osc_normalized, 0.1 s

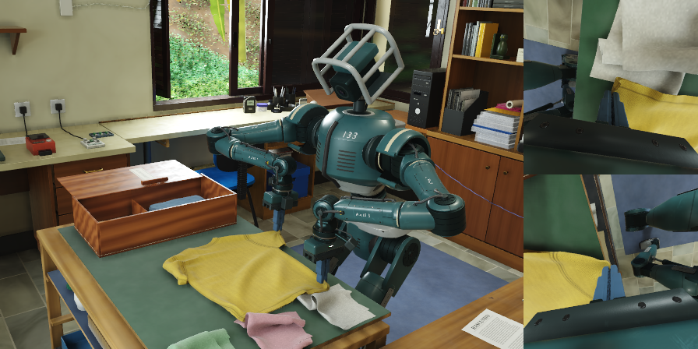R 267 -87 47, 9 1 -100, -100 1 -9, 2. L 348 223 34, 0 1 -100, 100 -1 0, 2. Base. Camera 1245 1151 764, -56 -76 -32, -81 58 3

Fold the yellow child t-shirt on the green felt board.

[-0.017, -0.004, 0.003, -0.002, -0.013, 0.000, 0.97, 0.000, 0.000, 0.000, 0.000, 0.000, 0.000, 0.95, 0.000, 0.000, 0.000]
